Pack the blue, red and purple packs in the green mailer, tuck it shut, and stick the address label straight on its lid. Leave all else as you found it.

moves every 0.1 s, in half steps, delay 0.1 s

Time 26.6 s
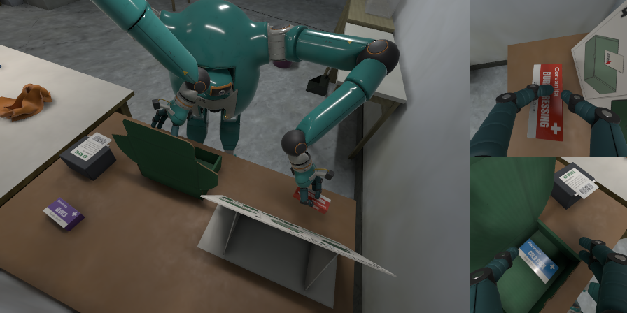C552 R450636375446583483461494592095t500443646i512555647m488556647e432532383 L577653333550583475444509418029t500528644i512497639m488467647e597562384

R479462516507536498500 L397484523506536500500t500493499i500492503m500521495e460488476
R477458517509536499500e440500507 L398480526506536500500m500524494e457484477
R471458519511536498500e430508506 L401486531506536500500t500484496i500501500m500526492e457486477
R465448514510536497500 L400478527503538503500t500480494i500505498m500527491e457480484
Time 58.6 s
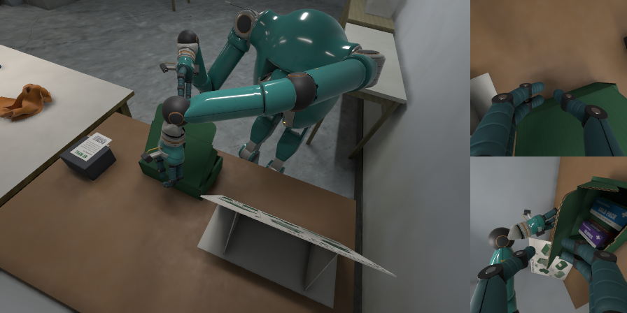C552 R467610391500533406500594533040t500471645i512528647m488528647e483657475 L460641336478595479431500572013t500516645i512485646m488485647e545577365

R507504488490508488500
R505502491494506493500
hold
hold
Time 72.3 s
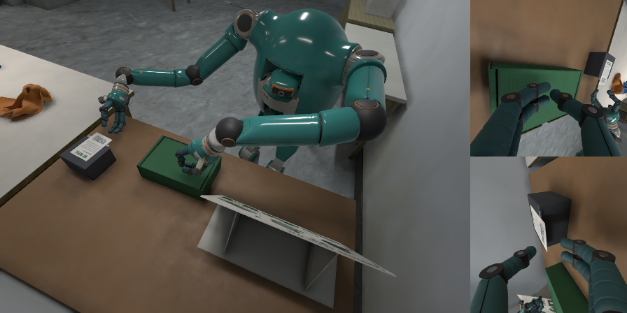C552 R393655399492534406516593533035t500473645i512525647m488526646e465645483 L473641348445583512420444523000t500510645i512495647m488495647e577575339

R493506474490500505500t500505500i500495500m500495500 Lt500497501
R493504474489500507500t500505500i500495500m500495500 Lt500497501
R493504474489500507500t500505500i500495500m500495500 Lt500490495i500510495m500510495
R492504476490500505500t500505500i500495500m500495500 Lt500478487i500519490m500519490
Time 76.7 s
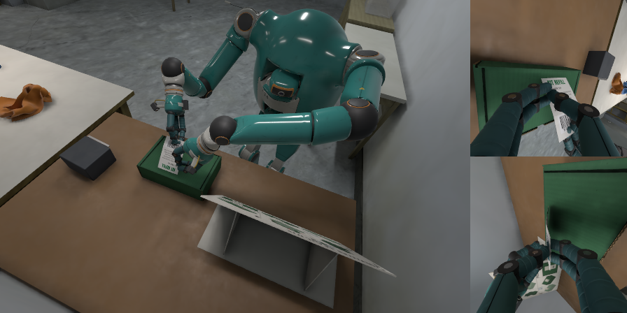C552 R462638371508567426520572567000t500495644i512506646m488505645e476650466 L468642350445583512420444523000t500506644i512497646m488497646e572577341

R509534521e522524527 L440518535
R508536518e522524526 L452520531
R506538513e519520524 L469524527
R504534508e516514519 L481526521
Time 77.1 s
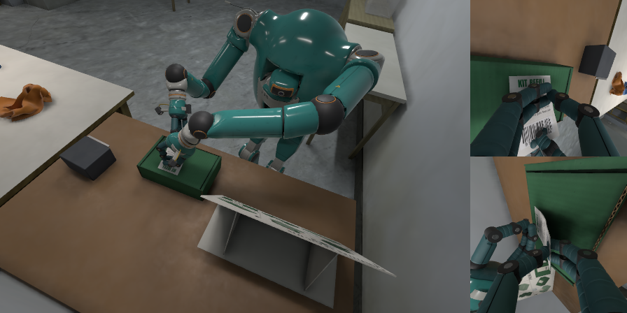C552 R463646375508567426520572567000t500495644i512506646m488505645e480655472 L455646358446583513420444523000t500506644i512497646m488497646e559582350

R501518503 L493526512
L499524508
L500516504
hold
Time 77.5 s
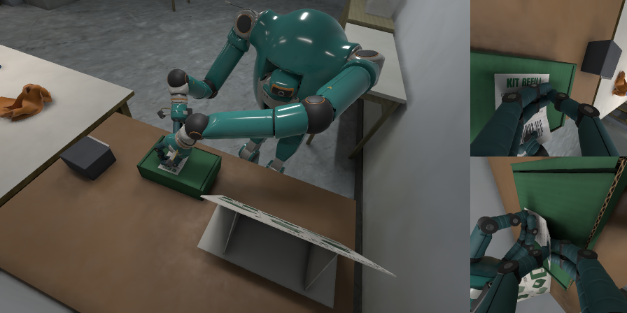C552 R464651377508567426520572567000t500495644i512506646m488505645e482656475 L452652361445583512420444523000t500506644i512497646m488497646e556585352

R500500500 Lm500501500
hold
Rt500527482i500473484 L500502500
L500506500
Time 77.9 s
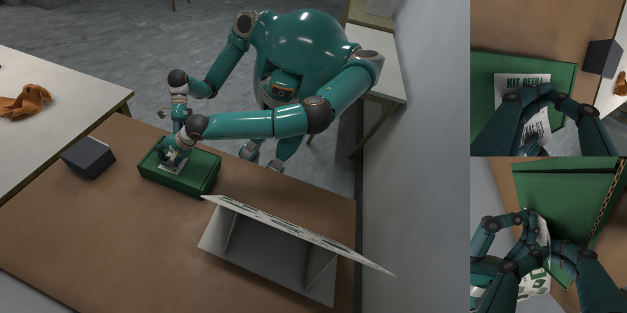C552 R464651377508567426520572567000t500495644i512506646m488505645e482656475 L452652361445583512420444523000t500506645i512497646m488498646e556585352

L501510498
L503510499
L508508496i500501500
L525508490
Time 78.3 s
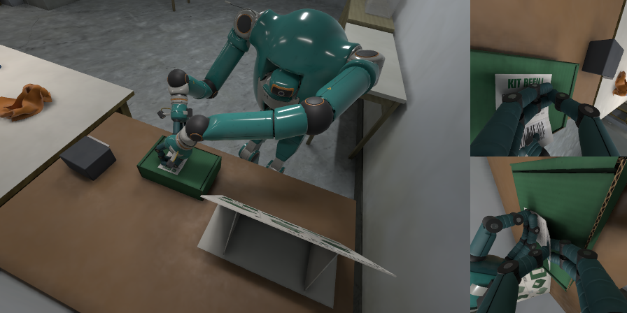C552 R464651377508567426520572567000t500495644i512506646m488505645e482656475 L452653361445583512420444522000t500506645i512498645m488500645e557586352

L545508483e535482468
L558506477t500498499e546478464
L557506479e547484466
L535506486t500498499e529492481
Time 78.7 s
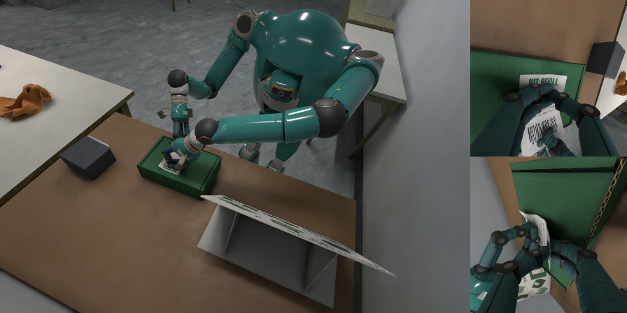C552 R464651377508567426520572567000t500495644i512505646m488506645e482657475 L460653358445582512421444523000t500507645i512499645m488500645e563582346

L513508494m500498501
hold
Lm500497501
Rt500521488i500479489m500482491 Lt500499499
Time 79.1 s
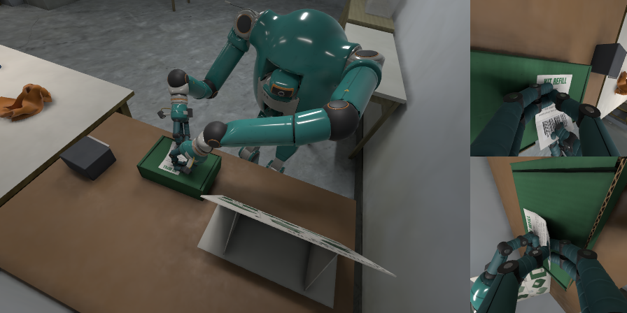C552 R464651377508567426520572567000t500495644i512505646m488506645e482657475 L464653357445582512421443523000t500507645i512499646m488500645e567581344

R499498497t500508497i500493497m500493498 L503508499
R498496495t500499500i500501500m500501500 L503510499
R498496495t500498500i500502500m500502500
R498496495t500497499i500503499m500503499 L503512499
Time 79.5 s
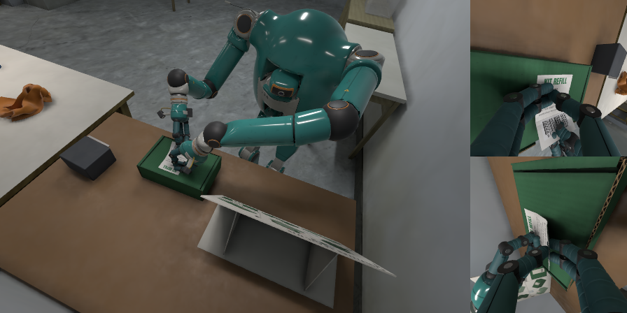C552 R464650376508567426520572567000t500493645i512507646m488506646e482656474 L464653357445582512421444523000t500508644i512499645m488500645e567581344

R499496497t500497499i500504499m500504499
R499496497t500486500i500514499m500513500 Li500499501
R500494500t500486501i500517500m500514501
R500494504t500488501i500517500m500513501 Lm500496502
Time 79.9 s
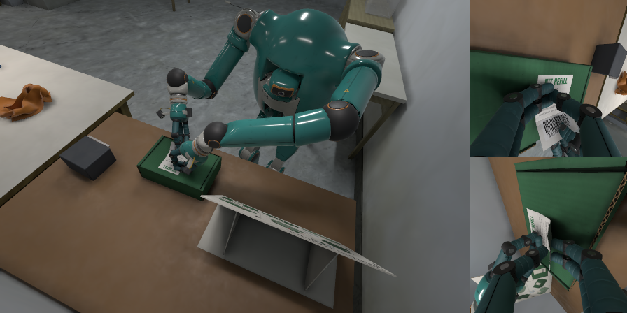C552 R463649375508567426520572567006t500488644i512512646m488512645e481656473 L464653357445582512421443523000t500508644i512500645m488501644e567581344

R504494508t500494501i500513500m500508501
R503496510i500510500m500504500
R506496513i500499500
R506496517i500495500 Lt500499499
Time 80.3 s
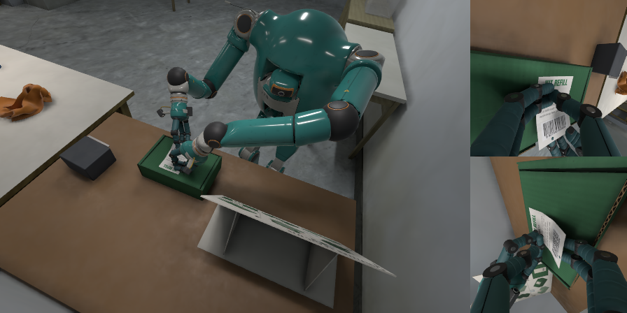C552 R464648376508566426520572566033t500477645i512529646m488524647e481656474 L465653357445582513421444523000t500508645i512500645m488501644e567581344

R506496517i500493500
R504498517m500501499
R504498512m500500499
hold
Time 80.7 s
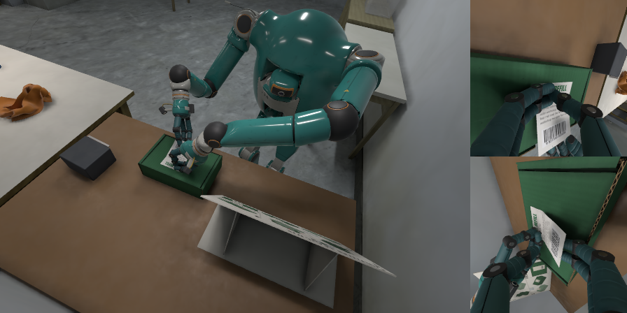C552 R465648379507566426520572566031t500476645i512524646m488525647e482657476 L465654357445583513421444523000t500509644i512501645m488500644e567581344

hold
Rm500499500 Li500497501
R499500502t500504500i500497500m500497500 L501508496
R499502502t500505500i500491500m500490500 L501502496500502500500
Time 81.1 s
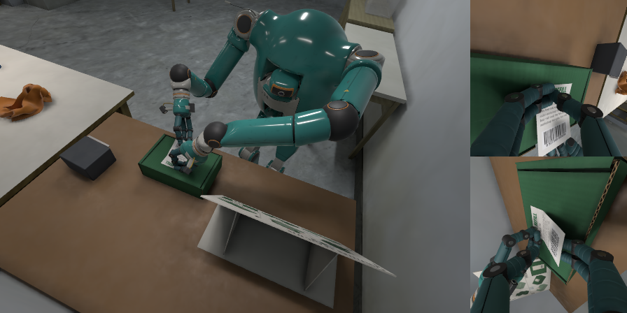C552 R465648380508566426520572566030t500476645i512523646m488524646e482657476 L465654357445583512421444523000t500509644i512501645m488500644e567581344

R499504502i500496500 L501496496500504500500
R500504500t500505500i500496500m500496500 L503488497
R500504500t500501500i500501500 L504480500
R500506500t500509497i500493498m500495498 L507478505m500499500
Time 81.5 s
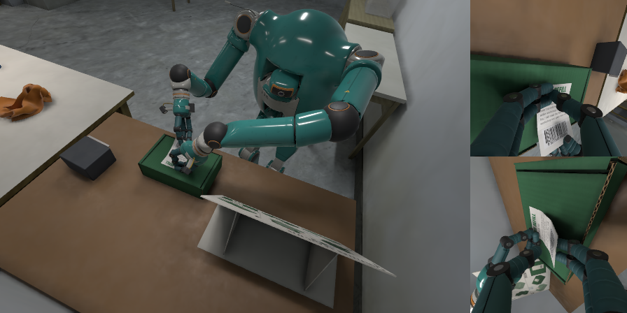C552 R465648380508567426520572567018t500481645i512518646m488516646e482657477 L465652356445583513421444524000t500508644i512499645m488498646e568581343

R500506500t500502500i500498500m500497500 L512484507t500499500
R499506497t500508497i500495498m500494498 L512490507
R498506495t500517492i500487495m500486495 L510494508
Rt500502500i500499500m500499500 L508498507t500499500m500501500
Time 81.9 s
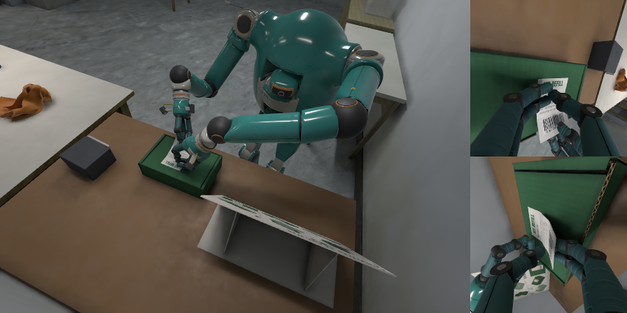C552 R465649380508567426520572567010t500486644i512514645m488513646e482657477 L467649358445582513421443524000t500508644i512498645m488497646e570578342

R499502497t500508497i500493498m500493498 L505500504
Rt500489505i500506504m500507503 Lt500498500
Rt500491504i500506503m500507503 Li500501500
Rt500489505i500507504m500509504
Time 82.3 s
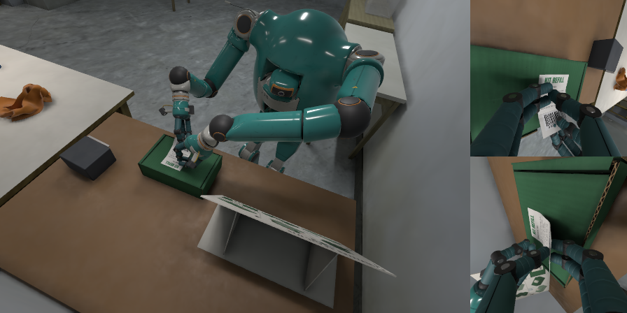C552 R465650380508567426520572567000t500493642i512510644m488508644e482657477 L468648359445582513421444524000t500507644i512498646m488497646e571577342

Rt500496501i500504502m500507503 Li500501500
Rt500499500 Lm500502500
Rt500501499
Ri500499499m500502500
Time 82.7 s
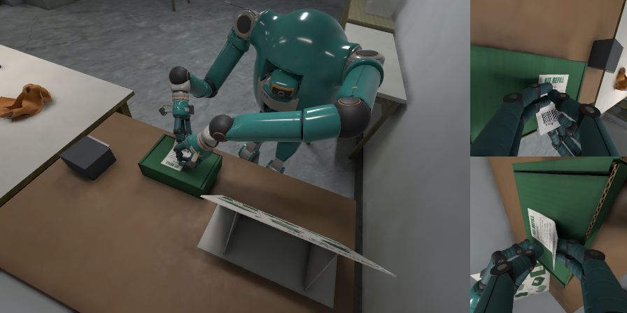C552 R465650380508567426520572567016t500484646i512517648m488516648e482657477 L468648359445582513421444524000t500507645i512498646m488497646e571577342

Ri500498499m500501500 L501502503m500501499
Ri500497499 L498510512m500501499
R501500498i500497499m500500499 L493516523
Ri500496498 L492522522
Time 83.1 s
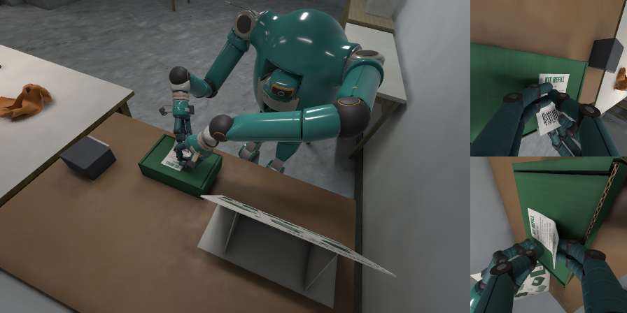C552 R465650380508567426520572567015t500485646i512517648m488516648e482657477 L468649360445582513421443524000t500507645i512498646m488498646e570577342

R499500497m500498499 L494524515
L498522506
Rm500498500 L499518502
L499516504
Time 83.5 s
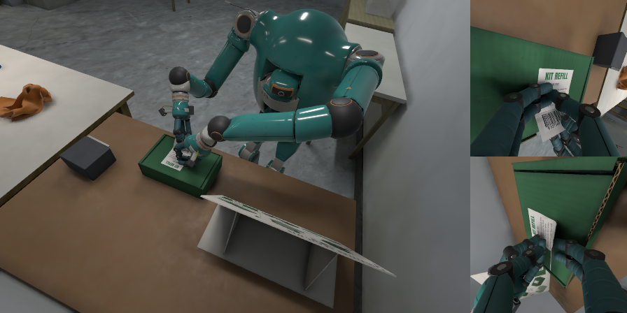C552 R465650379508567426520572567014t500485645i512515647m488515647e482657477 L467653363445582513421443524000t500507645i512499646m488499645e568579344

L494514504
L477512511
Ri500498500 L457512518i500498501
L448512523
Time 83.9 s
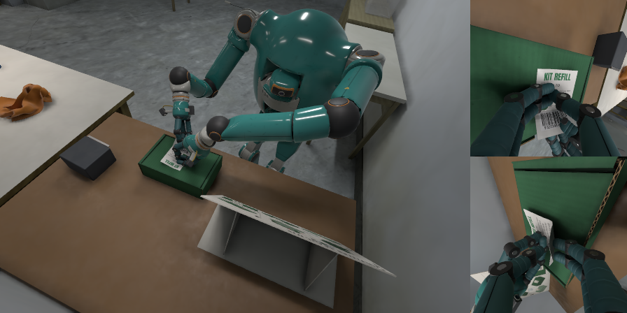C552 R465650379508567426520572567013t500485645i512514646m488515647e482657477 L465654364445582513421443524000t500508645i512501645m488500645e566580345

L448514523
L464514516
L484512509
L505512504
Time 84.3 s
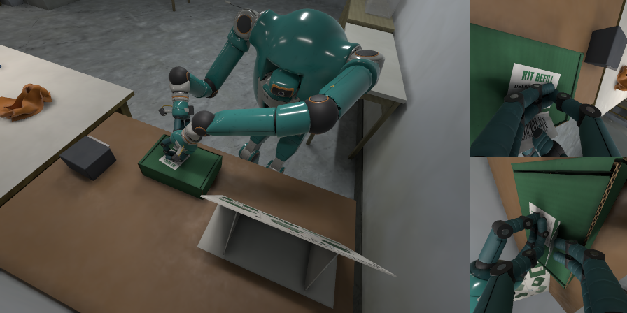C552 R465650379508567426520572567013t500485645i512515647m488514647e482657477 L455654368445582513421443524000t500508645i512501644m488500644e558583351

Ri500501500 L523512502t500498499
Ri500501500 L534514500i500497501
L536514496
L525514497
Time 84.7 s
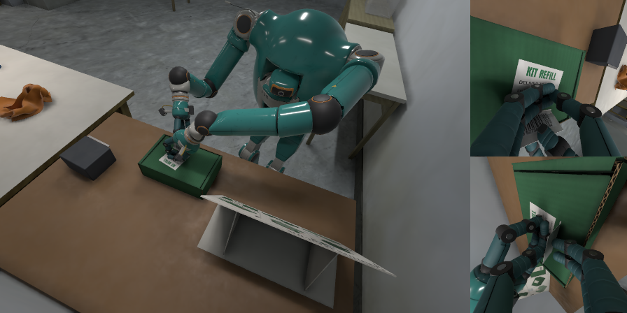C552 R465650379508567426520572567012t500485645i512513647m488514647e482657477 L458654369444582513422443524000t500509645i512502644m488501644e560581349

L514514497
L508514496
hold
hold
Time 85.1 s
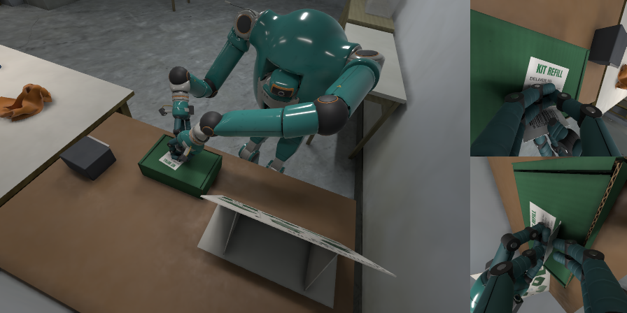C552 R465650379508567426520572567012t500485645i512514647m488514647e482657477 L461654368444582513422443524000t500509645i512502644m488502644e562580348

R500500500 L506514496500496496500
R501500503 L506514496500494496500m500496502
L504514495501490498500t500498499i500496502
R501500503 L503514493500488500500e494488504
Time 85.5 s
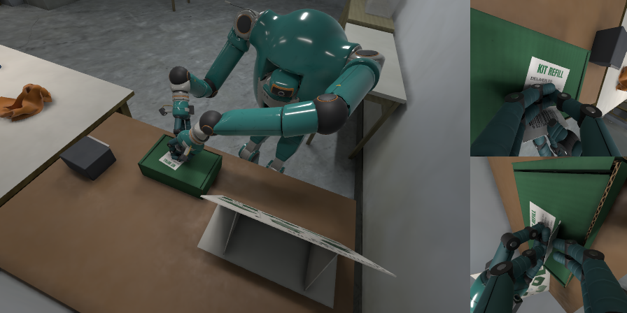C552 R465650380508567426520572567012t500485645i512514647m488514647e482657477 L461654368445583512421444523000t500509645i512502644m488502644e562580348

R501502503 L503514493501486498500i500495502
R501502503 L501514492499486497500
L501514492499486497500
L501514492501488498500
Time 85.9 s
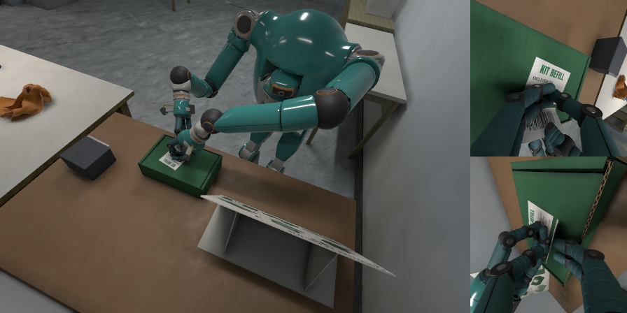C552 R465650380508567426520572567012t500485645i512514647m488514647e482657477 L461654368444582507419443515000t500509645i512502644m488502644e560576349

R498500499 L501514492501490498500m500496501
hold
L501514492498496499500
L503514493498498499500
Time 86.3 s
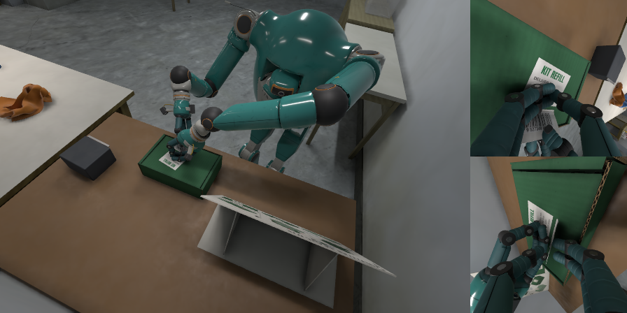C552 R465650381508567426520572567012t500485645i512514647m488514647e482657478 L460654367444582504418443509000t500509645i512502644m488501644e560575350

hold
hold
hold
hold
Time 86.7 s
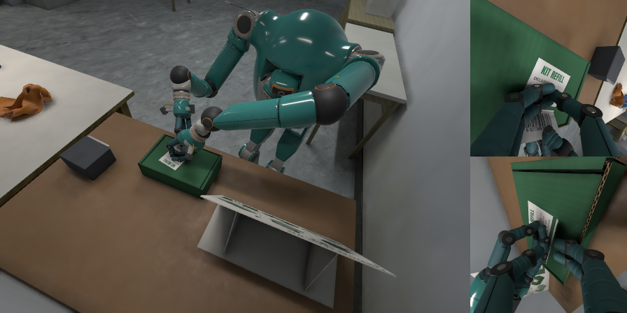C552 R465650381508567426520572567012t500485645i512514647m488514647e482657478 L460654367443582503418443509000t500509645i512502644m488501644e559575350

R499502497
hold
hold
L503496493
L508480490499502497500
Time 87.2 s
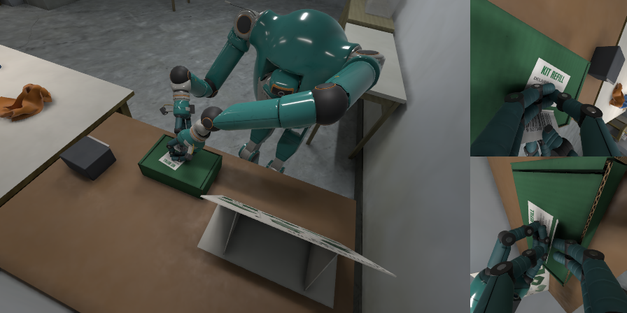C552 R465650380508567426520572567012t500485645i512514647m488514647e482657478 L460654367443582503418443509000t500509645i512502644m488501644e559575350

L522472487500510500500t500499499
L541476481500518500500
R500502500502502501500 L553490477500522500500
R501502498504506500500 L555498478502522501500t500499500m500501500
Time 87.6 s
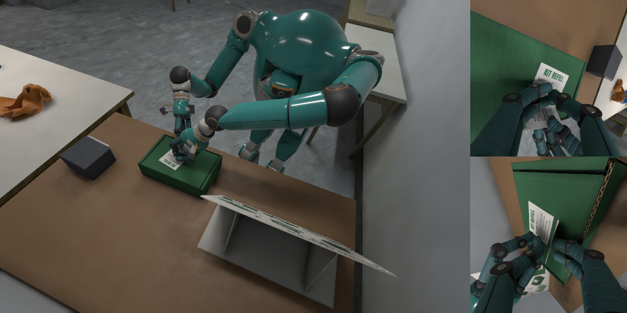C552 R465650380508567426520572567012t500485645i512514647m488514647e482657477 L466649364445583506418444515000t500508644i512498646m488498645e565572346

R501502498505506498500 L551504489502516501500
R500502500503506497500 L545512500
R500502500503506497500 L530518505500502500500i500501500
R500502500505506498500 L518522504t500499500
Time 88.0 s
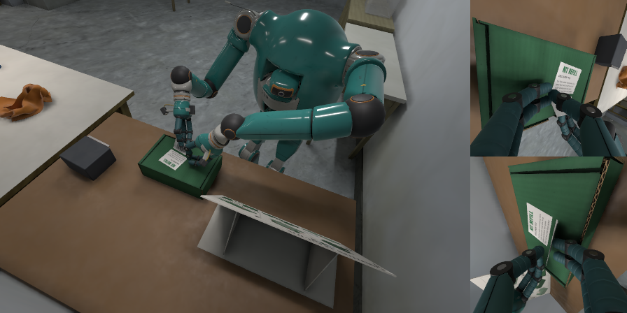C552 R465650380505569427524570568012t500485645i512514647m488514647e482657476 L477650362445583513421444524000t500508644i512497646m488498645e576573340

R501502498505506498500 L508526501t500498500
R501502498505504498500 L502526501e495508502
R501502498505504498500 Le492504504
R498504499505506498500 L499514502m500499501
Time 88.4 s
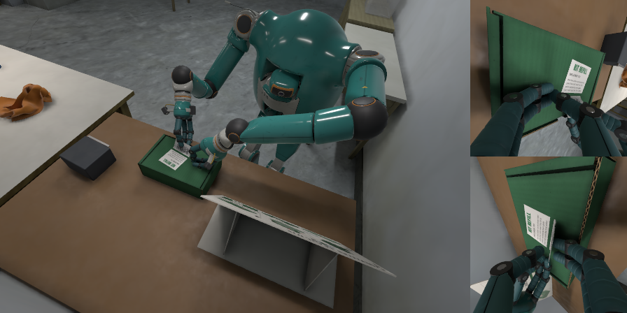C552 R465650380504571430528567569012t500485645i512514647m488514647e482656475 L479654362445582513421443524000t500508645i512500645m488500645e577574339

R498504499505506498500
R499502497503506497500
R499502497503506497500
R498502499505506498500e491494496
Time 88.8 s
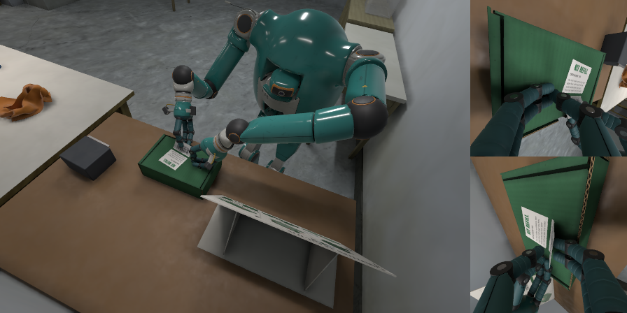C552 R465651380502573432532564570012t500485645i512514647m488514647e482656473 L479654362445582513421443524000t500508645i512500645m488500645e577574339

R498500499505504498500
R499500497505504498500e484490503 L499514502
R501502498505506498500e482488504
R498502499503506497500
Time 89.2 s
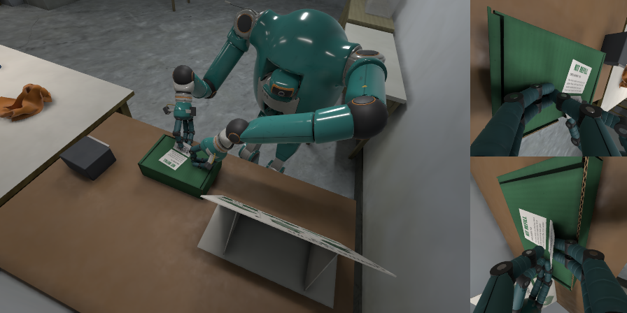C552 R465651380501576435536561571012t500485645i512514647m488514647e480654473 L479654362445582513421443524000t500508645i512501645m488500645e577574339

Re491496501
hold
hold
R498500499500500500500
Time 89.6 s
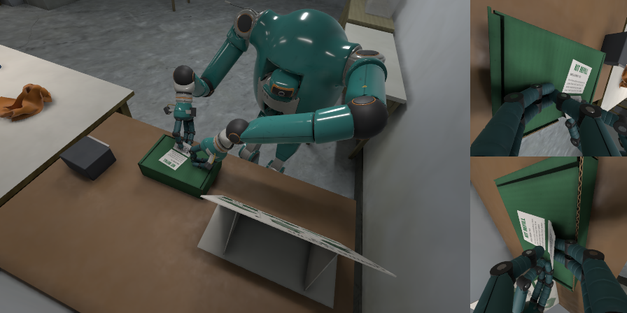C552 R465651380500577436539559571012t500485645i512514647m488514647e478653473 L479654362445582513421443524000t500509645i512501645m488501645e577574339

Rt500504500i500496500m500495500
Rt500505500i500495500m500494500
Rt500505500i500495500
Rt500505500i500495500m500494500
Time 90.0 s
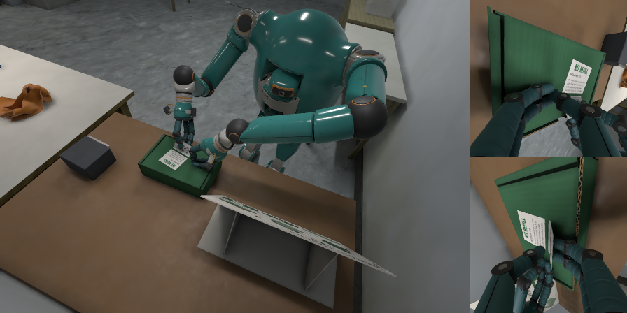C552 R465651380500577436539559571007t500487645i512511647m488512647e478653473 L479654362445582513421443524000t500509645i512501645m488500645e577574339

Rt500505500i500495500m500494500 Lt500498499
Rt500505500i500495500
Rt500511495i500491496m500491496 Li500497501
Rt500523486i500482490m500483490
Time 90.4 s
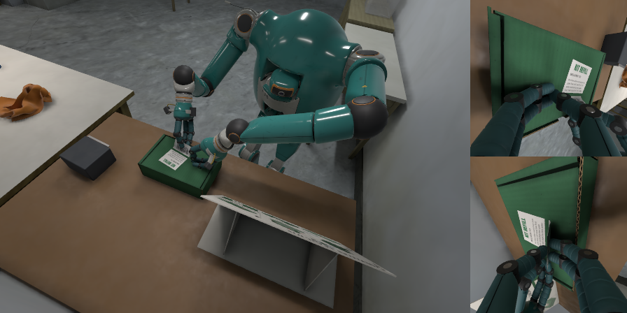C552 R465651380500577436539559571000t500491646i512508647m488506647e478653473 L479654362445582513421443524000t500509645i512501645m488501645e577574339

Rt500531477i500475484m500476484
Rt500529479
Rt500530480i500474486m500476486
Rt500529480i500475486
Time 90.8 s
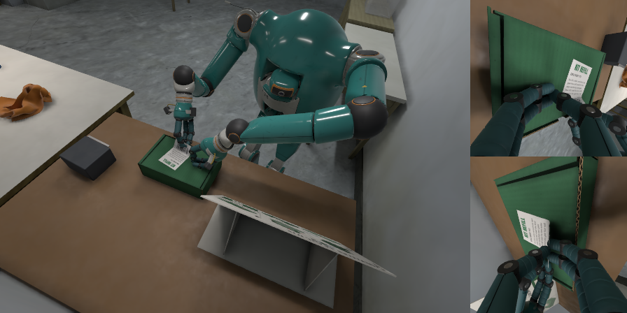C552 R465651380500577436539559571000t500494644i512506646m488504646e478653473 L479654362445582513421443524000t500509645i512501644m488501644e577574339

hold
R498498499
R498496499
R498492499
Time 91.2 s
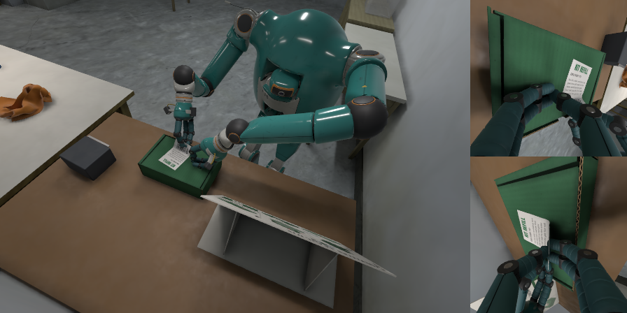C552 R465651380500577436539559571000t500494644i512506646m488505646e478653473 L479654362445582513421443524000t500509645i512501644m488501644e577574339

R499490497
R497490497
R497490497e481486499
R497490497e475482503
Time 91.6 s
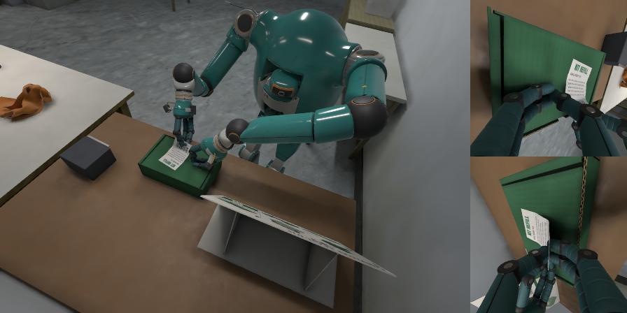C552 R465648379500577436539559571000t500494644i512506646m488505646e477652472 L479654362445582513421443524000t500509645i512501644m488501644e577574339

R497490497e480484501
R497494497
hold
hold
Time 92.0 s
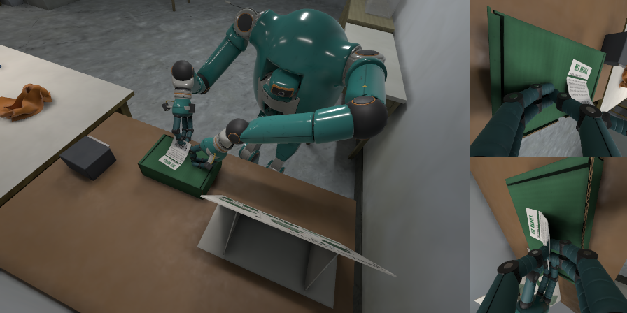C552 R465646379500577436539559571000t500494644i512506646m488505646e473649472 L479654362445582513421443524000t500509645i512501644m488501644e577574339

R497496497
R496490494
R496488494
R496486494
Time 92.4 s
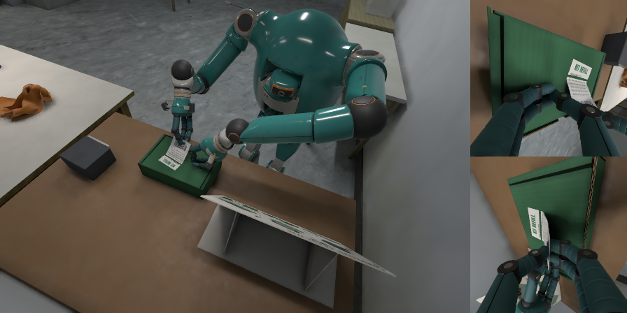C552 R464645378500577436539559571000t500494644i512506646m488505646e472649472 L479654362445582513421443524000t500509645i512501644m488501644e577574339

R496482494
R496482494
R494482493
R494482493m500475485
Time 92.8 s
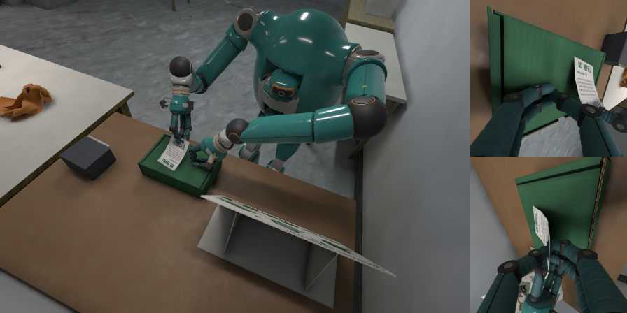C552 R464642377500577436539559571000t500494644i512506646m488505646e471647469 L479654362445582513421443524000t500509645i512501644m488501645e577574339

R496486494
R496488494e484484496
hold
hold
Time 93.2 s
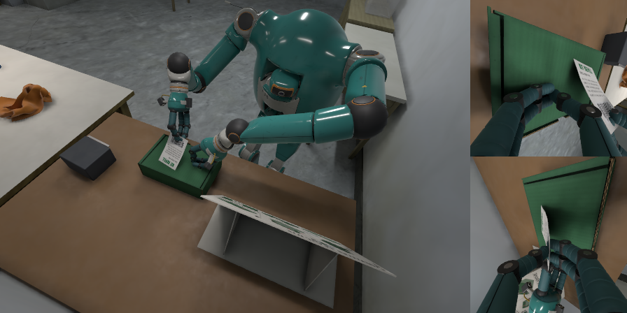C552 R463638375500577436539559571000t500494644i512506646m488505646e468644467 L479654362445582513421443524000t500509645i512501644m488501644e577574339

hold
hold
R499496497495500502500
R499494497491500507500
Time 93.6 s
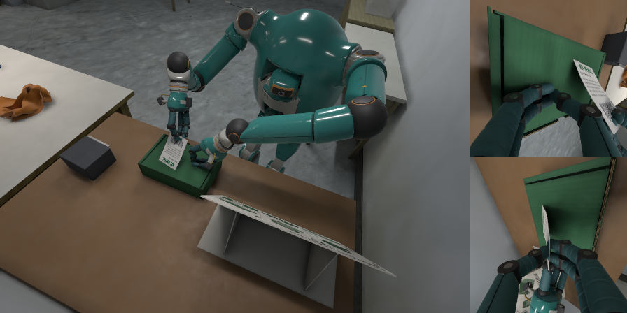C552 R463638375500577436539559571000t500494644i512506646m488505646e468643467 L479654362445582513421443524000t500509645i512501644m488501644e577574339

R497494497488500508500
R497494497486500508500
R497492497486498508500
R497494497489496507500
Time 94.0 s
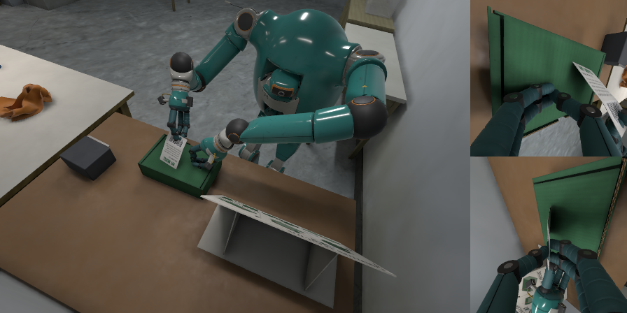C552 R463636375496571429535567565000t500494644i512506646m488505646e469645470 L479654362445582513421443524000t500509645i512501644m488501645e577574339

R495496496490492505500
R494500493490488505500
R494502493492486504500
R496500494492486504500
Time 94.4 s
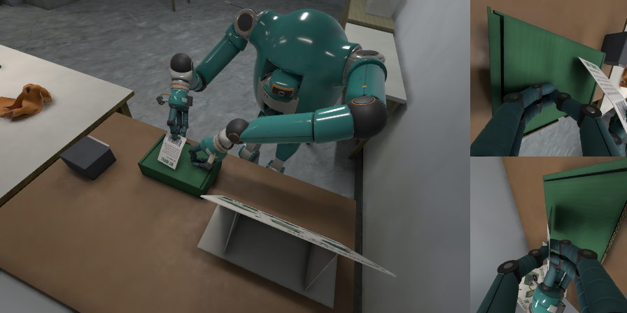C552 R462635374497565424528574561000t500494644i512506646m488505646e469647473 L479654362445582513421443524000t500509645i512501644m488501644e577574339

R496500494492488504500
R496500494495490502500 Li500498501
R495500496497494501500
hold
